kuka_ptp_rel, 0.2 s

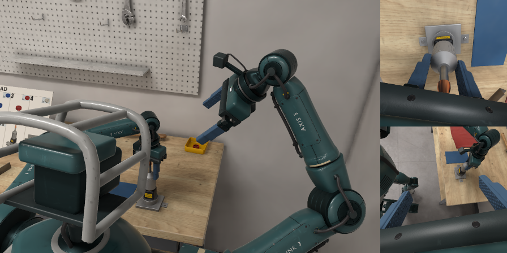R joints 123 48 -55 92 -46 100 -29, 322 -155 490, 15 67 -73, 94 12 31, 110. L joints 97 19 -87 73 -85 97 -138, 535 78 134, 0 0 -100, 22 98 0, 41. Torso joints 389. Base. Camera -320 -286 811, 86 22 -46, 27 -96 4

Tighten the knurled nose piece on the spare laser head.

L: PTP_REL {A1 0.22, A2 0.08, A3 -0.39, A4 0.15, A5 0.30, A6 -0.29, A7 -6.45}
L: GRIP(51.0)
